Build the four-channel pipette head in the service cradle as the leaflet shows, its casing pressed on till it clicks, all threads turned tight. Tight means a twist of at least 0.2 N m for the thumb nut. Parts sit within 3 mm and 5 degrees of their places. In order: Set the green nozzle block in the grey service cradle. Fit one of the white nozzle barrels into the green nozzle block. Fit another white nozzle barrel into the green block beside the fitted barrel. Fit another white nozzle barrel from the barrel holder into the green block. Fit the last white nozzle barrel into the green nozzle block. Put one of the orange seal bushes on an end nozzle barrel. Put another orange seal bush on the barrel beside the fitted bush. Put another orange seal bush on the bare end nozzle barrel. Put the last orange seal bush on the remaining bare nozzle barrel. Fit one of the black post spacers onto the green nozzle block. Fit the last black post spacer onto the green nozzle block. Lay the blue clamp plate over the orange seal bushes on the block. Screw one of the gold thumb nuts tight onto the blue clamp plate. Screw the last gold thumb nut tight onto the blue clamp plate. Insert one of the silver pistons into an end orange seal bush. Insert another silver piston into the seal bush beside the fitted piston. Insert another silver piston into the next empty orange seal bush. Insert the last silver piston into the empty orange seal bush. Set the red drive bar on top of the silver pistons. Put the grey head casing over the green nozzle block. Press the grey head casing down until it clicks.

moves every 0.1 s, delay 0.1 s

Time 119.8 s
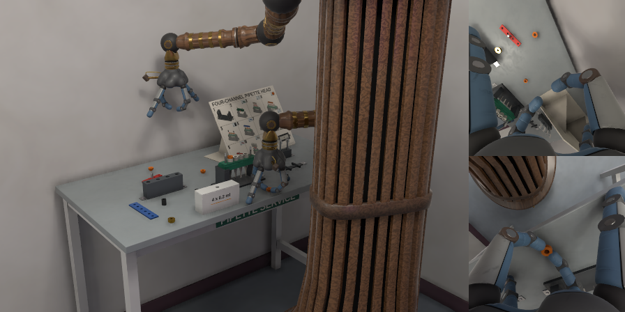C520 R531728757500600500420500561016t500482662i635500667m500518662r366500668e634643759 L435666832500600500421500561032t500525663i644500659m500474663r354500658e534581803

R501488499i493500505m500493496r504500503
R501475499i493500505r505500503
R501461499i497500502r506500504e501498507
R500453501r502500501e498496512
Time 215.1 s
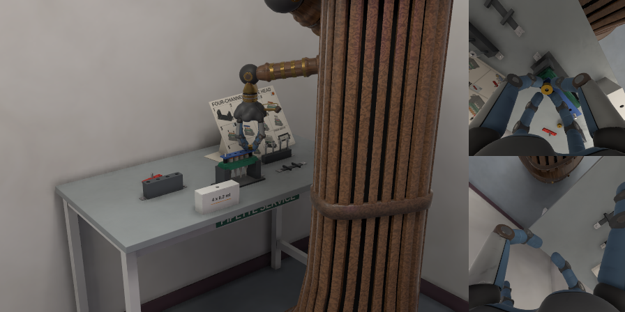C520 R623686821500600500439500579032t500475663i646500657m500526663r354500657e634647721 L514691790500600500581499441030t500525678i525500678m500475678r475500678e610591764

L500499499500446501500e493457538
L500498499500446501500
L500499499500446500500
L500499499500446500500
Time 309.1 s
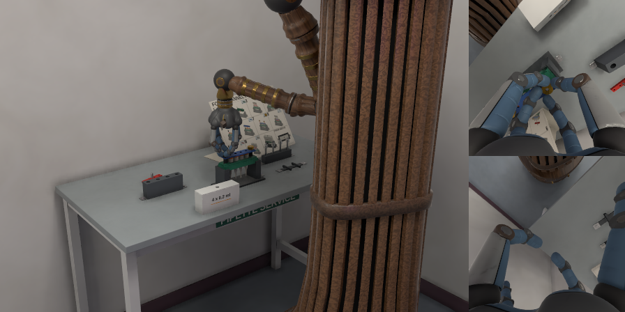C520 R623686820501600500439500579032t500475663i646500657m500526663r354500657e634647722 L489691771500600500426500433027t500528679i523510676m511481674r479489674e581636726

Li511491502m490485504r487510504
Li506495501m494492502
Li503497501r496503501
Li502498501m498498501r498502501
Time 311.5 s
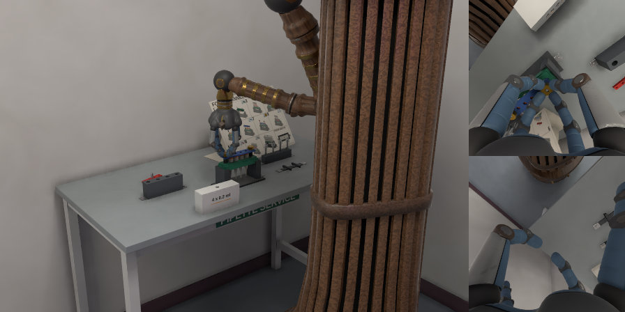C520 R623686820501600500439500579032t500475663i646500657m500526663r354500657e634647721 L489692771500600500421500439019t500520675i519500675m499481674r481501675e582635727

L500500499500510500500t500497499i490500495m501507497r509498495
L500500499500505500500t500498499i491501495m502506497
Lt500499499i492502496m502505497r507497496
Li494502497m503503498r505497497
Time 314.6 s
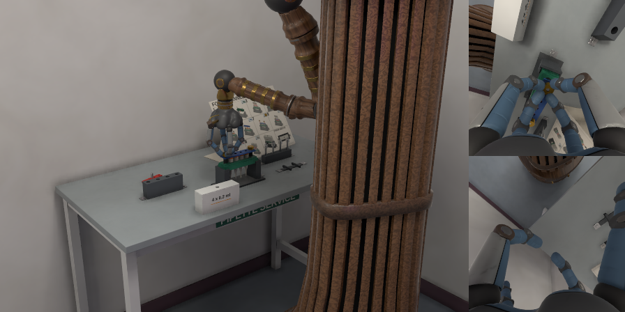C520 R623686820501600500439500579032t500475663i646500657m500526663r354500657e635647722 L489692771500600500403500476017t500522676i518499674m506486672r484493674e580637722

L498501499500508500500m495511494e501498505
L497501499500509500500
L497501499500509501500t500482489m495509495r519508489
L497501499500508501500i479509487m495509495r519508488
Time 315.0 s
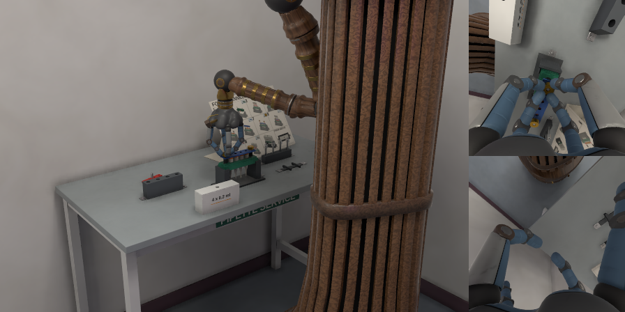C520 R623686820500600500439500579032t500475663i646500657m500526663r354500657e635647721 L489692771500600500401500487017t500522676i518499674m504486672r483495674e580637723

hold
L498504500t500493496i487498493m497511493r515504491
hold
hold
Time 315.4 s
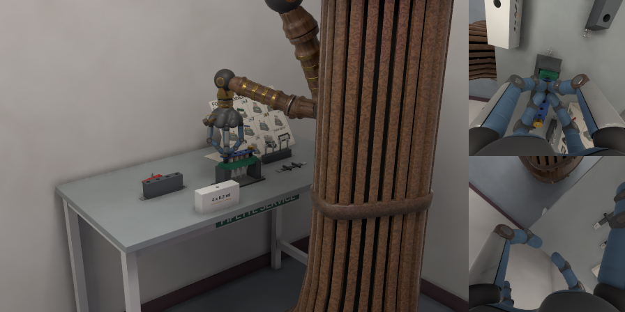C520 R623686820500600500439500579032t500475663i646500657m500526663r354500657e635647722 L489691771500600500400500493010t500515672i516502673m503485673r483496674e579638722

L499500499t500500501i492498496m497506496r510504494
Lt500504502i497498499m497501499r504504498
Lt500504502i498498499m498500500
Lt500503502i497498499r505504498
L500500499500500500500t500505503i501498501m498497502r500504500
Lt500507504i504498503m499494503r497503502
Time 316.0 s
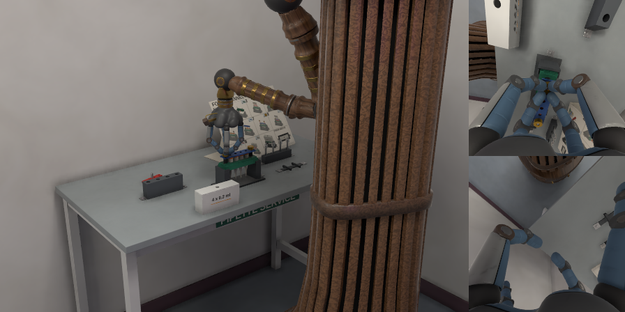C520 R623686820501600500439500579032t500475663i646500657m500526663r354500657e634647722 L489691771500600500400500493012t500517673i516502674m501485673r483497674e579638722

Li504499502
Lt500501501i502499501m500498501r499502501
Rt500502500m500497500 Lt500499500i502499501
Rt500505497i497500502m500491495r503500502 L499503499t500503501i505499502m500496501r495501502
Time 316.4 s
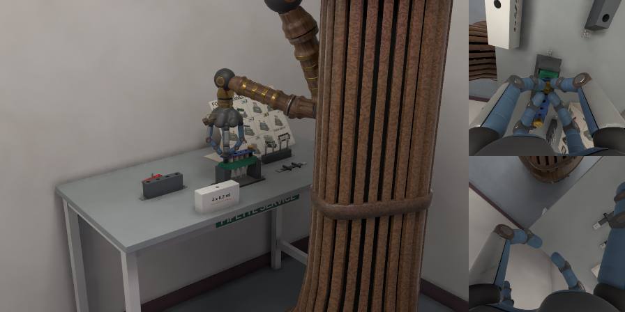C520 R623686820501600500439500579032t500475663i646500657m500526663r354500657e634647721 L489690771500600500400500493023t500522676i518500675m500480676r482499675e579638722

Rt500502500i501500500m500497500r499500500 L499505500501499500500t500509502i512500503m500489503r488501503
Rt500506497i498500502m500491494r502500502 L499505500t500512502i515500503m500486503r483502504
Rt500499502i502500499m500503502r498500499 Li512500502m500489502r486501503
Rm500503502 Lm500493501r492500501
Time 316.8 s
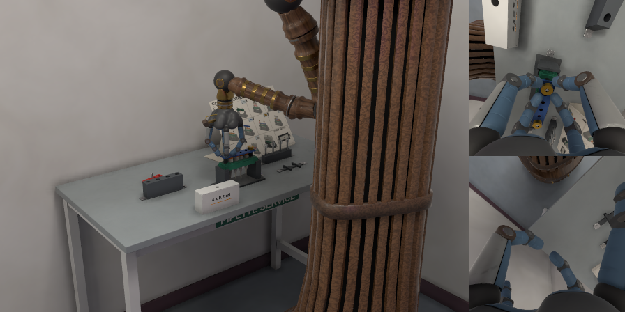C520 R623686820501600500439500579019t500480661i645500658m500518660r355500658e634647721 L489692771500600500400500492042t500532678i530500678m500471678r470500678e579638722

Lm500494502
hold
R500498499 L500497499m500496501
R496492501 L499488498m500496501
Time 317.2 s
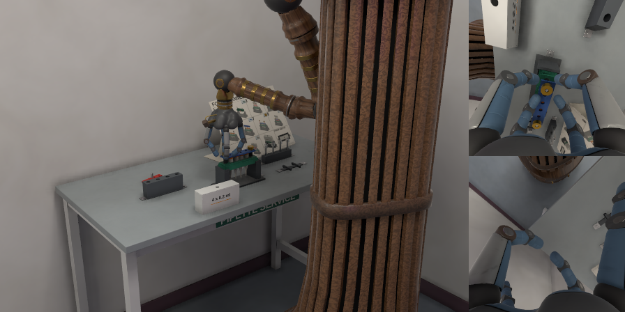C520 R623686820501600500439500579026t500477663i646500657m500523663r354500658e635647722 L489692771500600500400500492049t500535679i534500679m500466679r465500678e579638722

R490489503500499500500e504501511 L495479497m500499500
R480495506500497500500e508502516 L486480493m500501500
R471503509500496500500e519503523 L477488490
R468506511500495500500 L472495488
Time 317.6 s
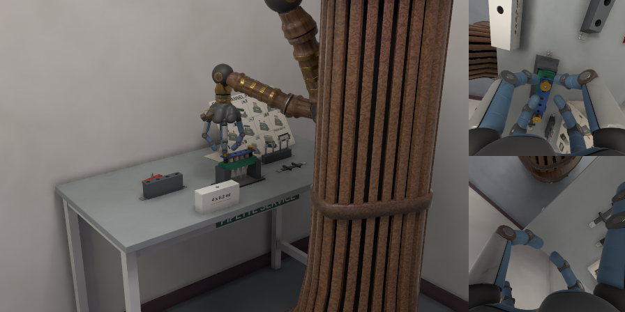C520 R616684823501600500437501577026t500477663i646500658m500523663r354500658e639648728 L485685769499600500400499492051t500535679i535500679m500464679r465500678e573640722

R469507510500495501500 L471499487m500501500
R471507508500496501500e539498538 L472501486
R469507509500496502500 L469501485
R463507512500495502500 L464501484
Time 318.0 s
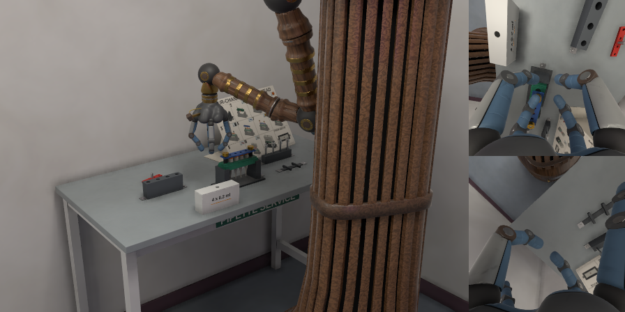C520 R603687827502600500432501573026t500477663i646500658m500523663r354500658e656647745 L472684764500600500400500492050t500535679i535500679m500465679r465500678e560644721

R460508514500494502500 L461502483
R458509514500494502500 L460503482
R456509514500494502500 L458502481
R454508515501494502500 L455501480
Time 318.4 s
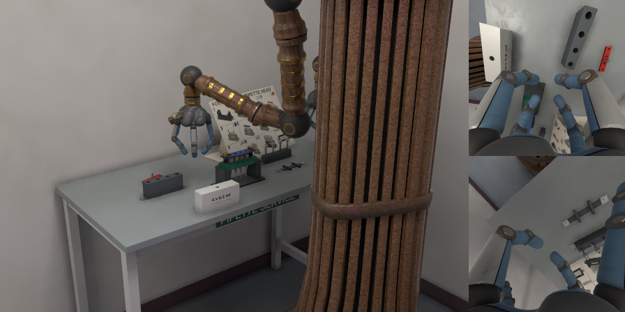C520 R586691834502600500426502567026t500477663i646500658m500523663r354500658e659641768 L455685757500600500400500493050t500535679i535500679m500465679r465500678e542648715

R451509516501494502500 L454501479
R450510516500493502500 L454502479
R451510516500493502500 L457502481e450496466
R454509515501494502500 L465500485e462495476
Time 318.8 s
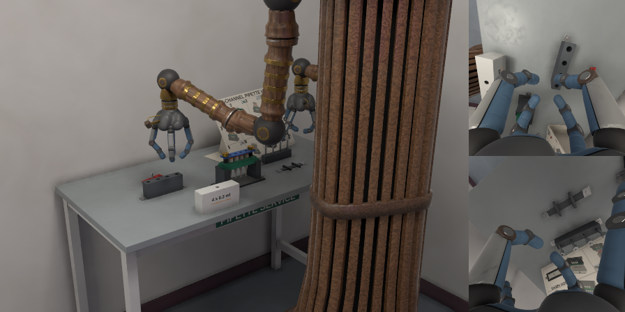C520 R565696841502600499420502560026t500477663i646500658m500523663r354500658e649632786 L434687749500600499400500492050t500535679i535500679m500465679r465500678e519647700

R460508513501495502500 L476499490e474495485
R472510509501496502500 L489499494e487497493
R484512505501497502500
R494508502 L502498499
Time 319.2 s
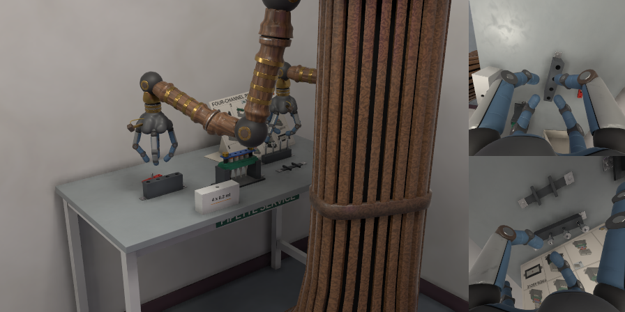C520 R550701846502600500416502554026t500477663i646500658m500523663r354500658e639626794 L425687745500600500400500492050t500535679i535500679m500465679r465500678e512646696

R499502500500500502500
hold
hold
hold
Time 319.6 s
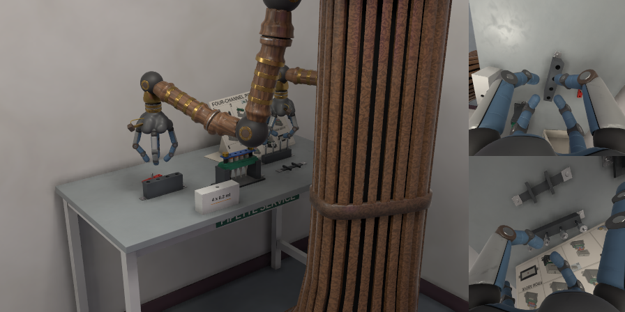C520 R549702847500600500416500554026t500477663i646500658m500523663r354500658e638626794 L425687745500600500400500492050t500535679i535500679m500465679r465500678e512646696

hold
hold
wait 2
R502499499 L502498499
R503500499
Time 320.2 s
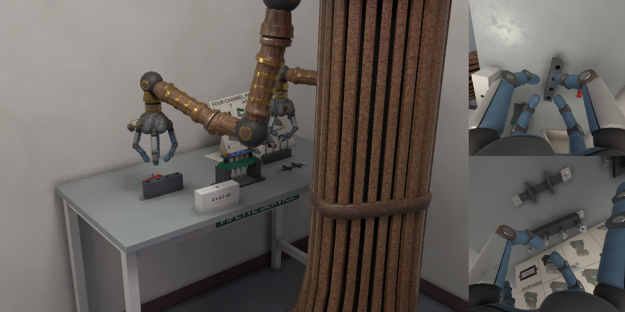C520 R549702847500600500416500554026t500477663i646500658m500523663r354500658e639626794 L425687745500600500400500492050t500535679i535500679m500465679r465500678e512646696

hold
L502499499
hold
hold
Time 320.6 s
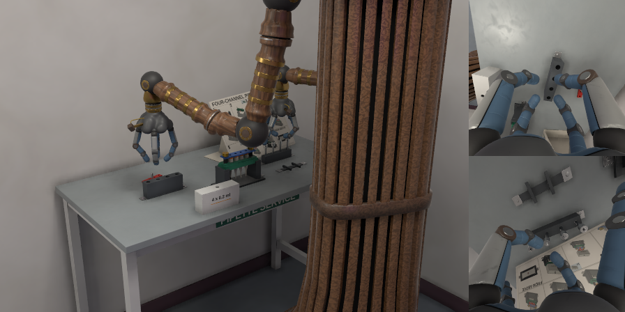C520 R549703847500600500416500554026t500477663i646500658m500523663r354500658e639626793 L425687745500600500400500492050t500535679i535500679m500465679r465500678e513646696

R501508499
R501517499
R501520499
R501517499
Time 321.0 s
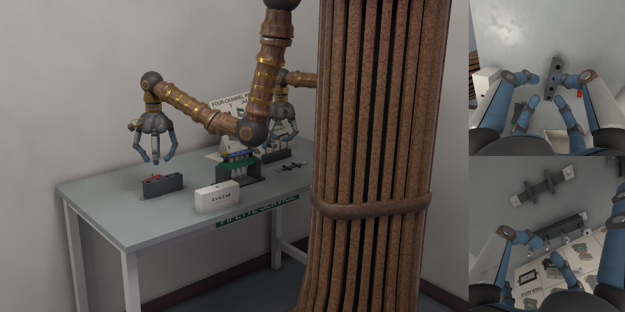C520 R549709847500600500416500554026t500477663i646500658m500523663r354500658e638626793 L425687745500600500400500492050t500535679i535500679m500465679r465500678e513646696

R501510499
hold
hold
hold
Rt500503500m500497500
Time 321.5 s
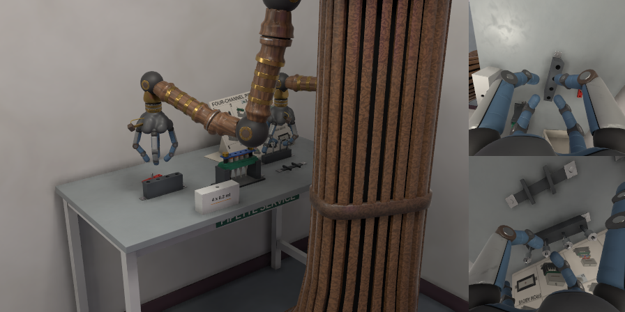C520 R549711847500600500416500554026t500477663i646500658m500523663r354500658e637627792 L425687745500600500400500492050t500535679i535500679m500465679r465500678e513646696

Rt500505500m500495500
Rt500505500m500495500
Rt500505500m500495500
Rt500505500m500495500
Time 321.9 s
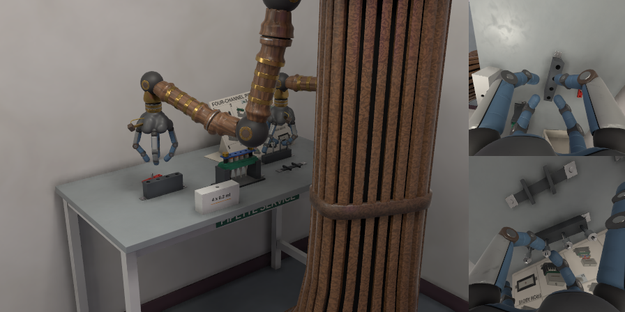C520 R549711847500600500416500554015t500483663i646500658m500518663r354500658e637627792 L425687745500600500400500492050t500535679i535500679m500465679r465500678e513646696

Rt500505500m500495500
Rt500501498m500497497
Rt500504496i497500503m500493494r503500503
Rt500506493i492500506m500489490r507500506
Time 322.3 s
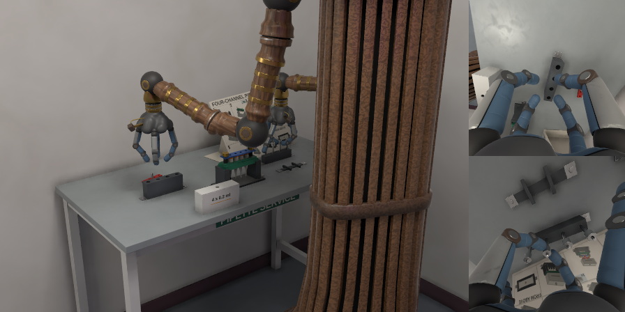C520 R549711847500600500416500554012t500485663i646500658m500516663r354500658e637627792 L425687745500600500400500492050t500535679i535500679m500465679r465500678e513646696

Rt500507495i491500507m500489492r509500507
Rt500507495i492500506r508500506
Ri492500506r508500506
R501497499i492500505r508500505
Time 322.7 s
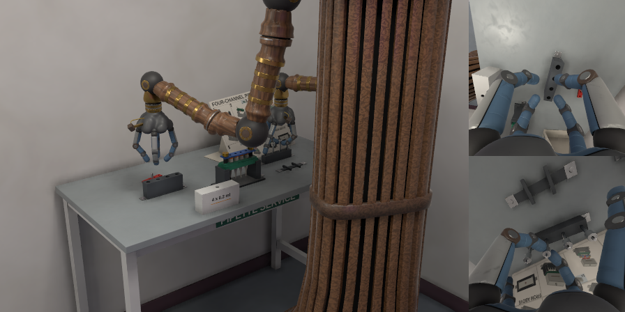C520 R549711847500600500416500554011t500485662i635500666m500515662r365500666e637627792 L425687745500600500400500492050t500535679i535500679m500465679r465500678e513646696

R501486499i492500505r508500505e503496505
R502472499i492500505r508500505
R501457500i492500505r508500505
R500449498i491500505r509500505
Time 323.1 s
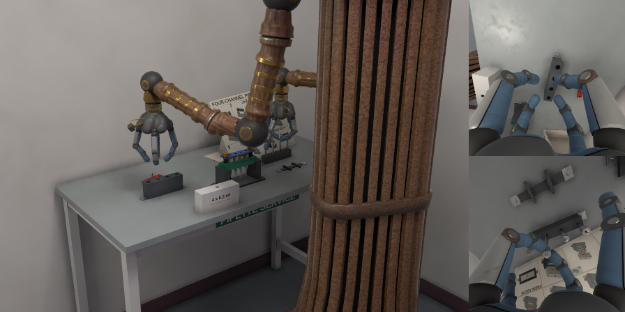C520 R549700846500600500416500554011t500485662i625500673m500515662r375500672e639626794 L425687745500600500400500492050t500535679i535500679m500465679r465500678e513646696

R496445492
R490448484i495500502r505500502e495491510
R481458473500501500500i496500502r504500502e488492507
R473471464e481495502
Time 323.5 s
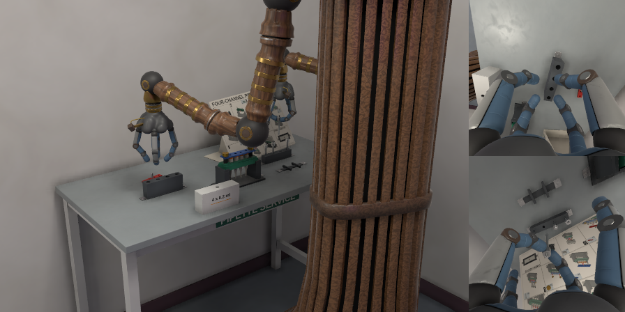C520 R544679840499600501416499555011t500485662i618500676m500515662r382500676e639624796 L425687745500600500400500492050t500535679i535500679m500465679r465500678e513646696

R468485457499501499500
R467494454
R467498453500501500500
R467499454500502501500
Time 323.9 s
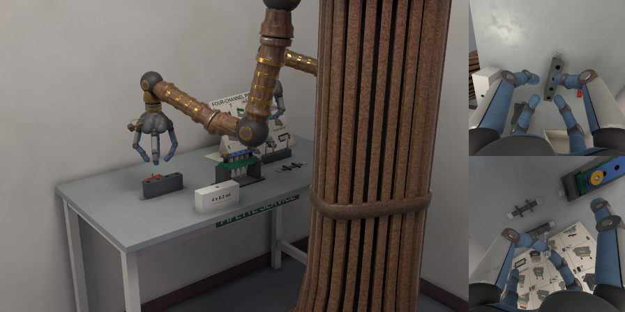C520 R529675821501600501417500556011t500485662i616500677m500515662r384500677e628624793 L425687745500600500400500492050t500535679i535500679m500465679r465500678e513646696

R467499454
R468499454500501501500
R467499454500501500500e471494493
R467499454500502500500e470492493
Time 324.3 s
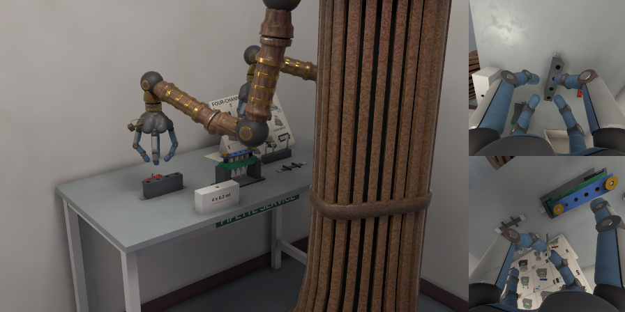C520 R514675802501600501418500558011t500485662i616500677m500515662r384500677e616623789 L425687745500600500400500492050t500535679i535500679m500465679r465500678e513646696

R467498454
R468498454499501501500
R470498457
R473499463500501501500
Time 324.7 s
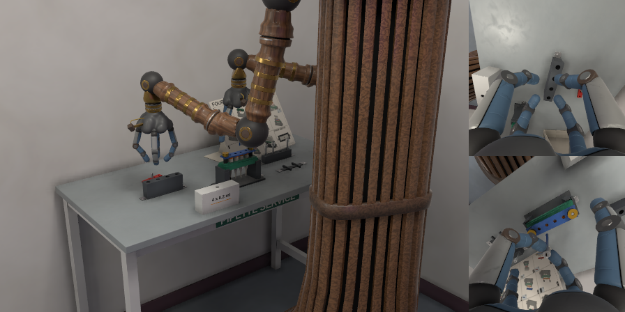C520 R499675782501600500420501560011t500485662i616500677m500515662r384500677e602620783 L425687745500600500400500492050t500535679i535500679m500465679r465500678e513646696

R481504473500501501500
R490508484 L502499500
R497505493
hold
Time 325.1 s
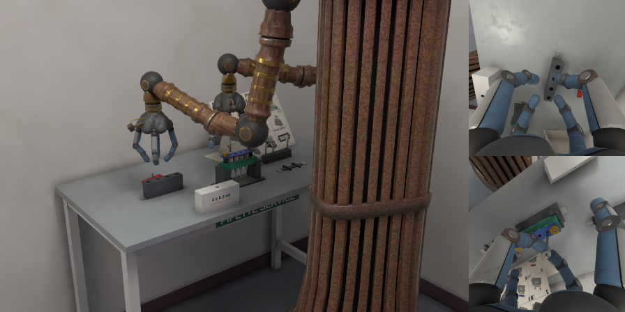C520 R493678774501600500420500560011t500485662i616500677m500515662r384500677e597618780 L425687745500600500400500492050t500535679i535500679m500465679r465500678e513646696

hold
hold
hold
hold
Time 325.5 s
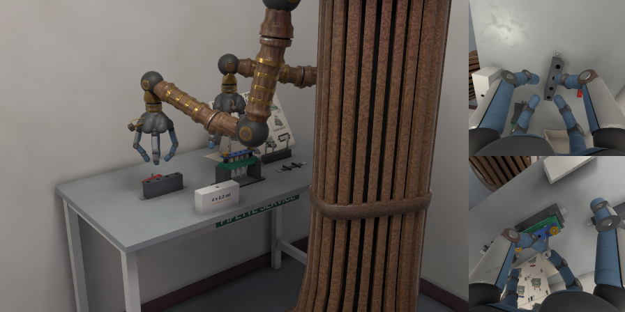C520 R493678774500600500420500560011t500485662i616500677m500515662r384500677e597618780 L425687745500600500400500492050t500535679i535500679m500465679r465500678e513646696

hold
hold
R501500499
R501502498
R501503498
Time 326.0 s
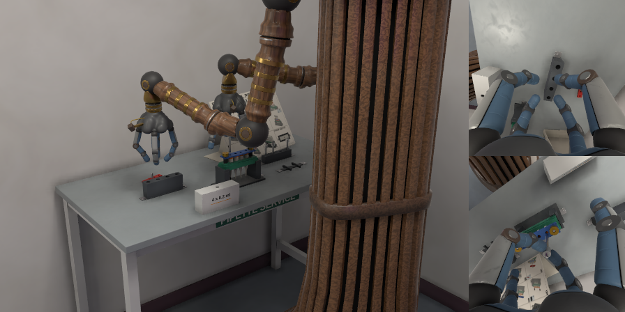C520 R493678774500600500420500560011t500485662i616500677m500515662r384500677e597618780 L425687745500600500400500492050t500535679i535500679m500465679r465500678e513646696

R502504499
R502504499
R502505499
R501505499
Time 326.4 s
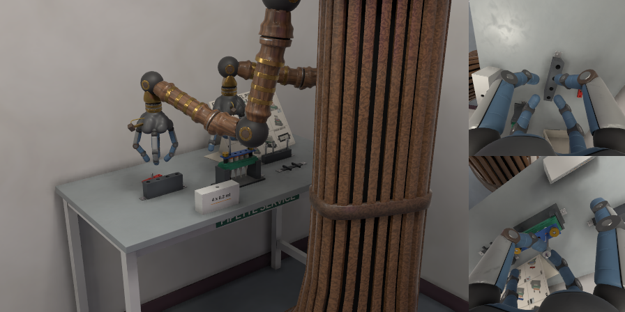C520 R493680774500600500420500560011t500485662i616500677m500515662r384500677e597619779 L425687745500600500400500492050t500535679i535500679m500465679r465500678e513646696

R501505499
R501504499
R502504499
R502503499
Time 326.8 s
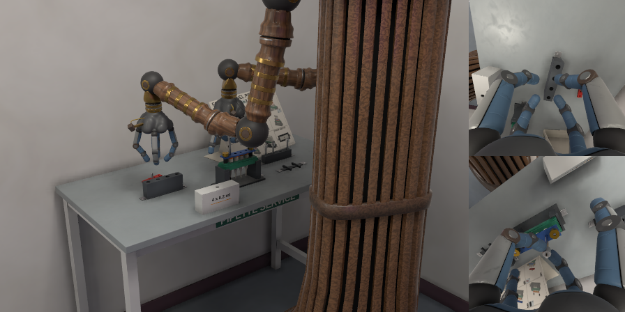C520 R493683774500600500420500560011t500485662i616500677m500515662r384500677e597619779 L425687745500600500400500492050t500535679i535500679m500465679r465500678e513646696

hold
hold
R501499500
hold
R501504499
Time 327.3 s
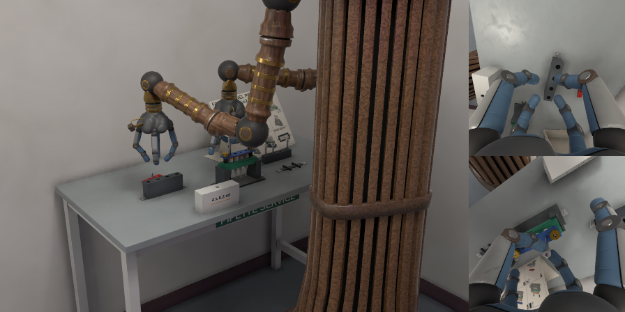C520 R493684774500600500420500560011t500485662i616500677m500515662r384500677e597620778 L425687745500600500400500492050t500535679i535500679m500465679r465500678e513646696

R501514499
R502520499
R501520499e499500499
R501514499e499499500
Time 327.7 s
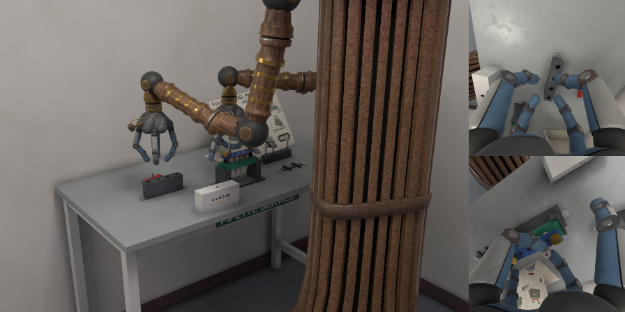C520 R493691774501600500420500560011t500485662i616500677m500515662r384500677e598620777 L425687745500600500400500492050t500535679i535500679m500465679r465500678e513647696

hold
hold
hold
hold
Rt500503498m501495497
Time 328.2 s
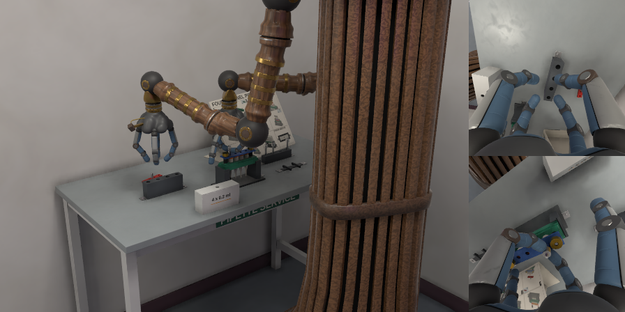C520 R493693774500600500420500560011t500485662i616500677m500515662r384500677e598621777 L425687745500600500400500492050t500535679i535500679m500465679r465500678e513647696

Rt500500499m500499500
Rt500499500m500501500
Rt500499500m500502500
Rt500498499m500502499
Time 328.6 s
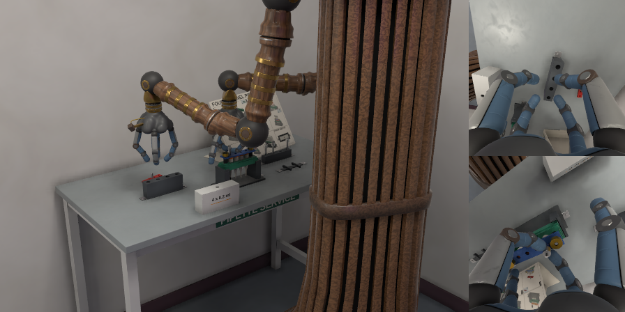C520 R493693774500600500420500560014t500484662i616500677m500517663r384500677e598621777 L425687745500600500400500492050t500535679i535500679m500465679r465500678e513647696

R501498499t500497499m500502499
R502488501t500494500i512500493m500505500r488500493
R502479504i517500491r483500490
R503481515t500497501i520500487r477500486
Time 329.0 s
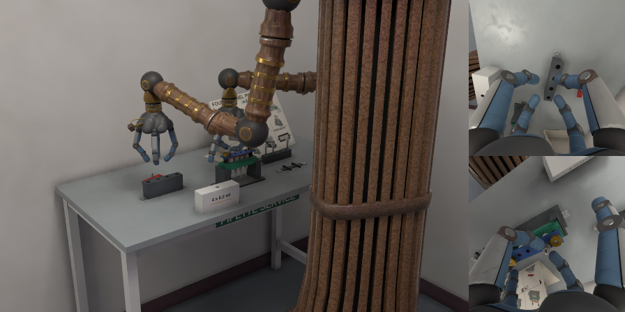C520 R493688775500600500420500560024t500478662i626500672m500521662r375500672e598620778 L425687745500600500400500492050t500535679i535500679m500465679r465500678e513647696

R505490527i516500489r482500488
R506499539i513500490r488500491
R507505548i509500493
R508507553r497500497
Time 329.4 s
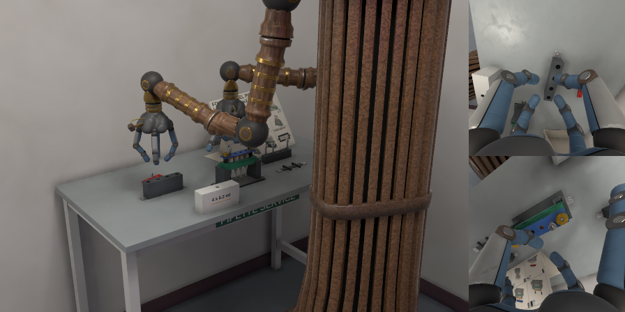C520 R495687791500600500420500560026t500477663i644500660m500523662r356500660e600618784 L425687745500600500400500492050t500535679i535500679m500465679r465500678e513647696

R509507552i502500498r498500498e503488518
R514508551r498500498e506490518
R520509549i501500499r496500496e511494515
R528510544500501501500
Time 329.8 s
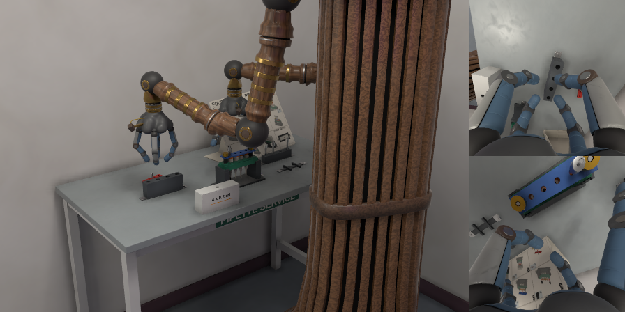C520 R501691814500600500420500560026t500477663i645500658m500523662r357500660e603614791 L425687745500600500400500492050t500535679i535500679m500465679r465500678e513647696

R535510539
R542511532
R546510526
R547511520
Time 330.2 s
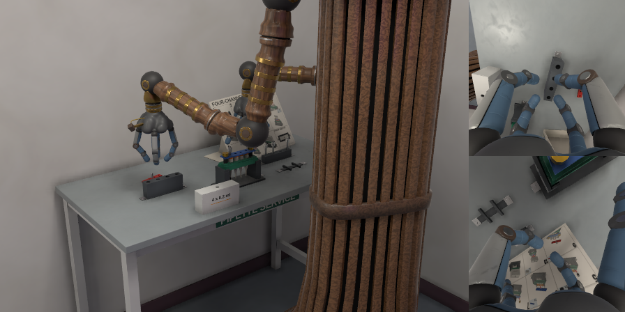C520 R518696829499600500421500561026t500477663i646500658m500523662r357500660e617620793 L425687746500600500400500492050t500535679i535500679m500465679r465500678e513646696

R542510516e531512500
R530512510
R518513506
R508509501
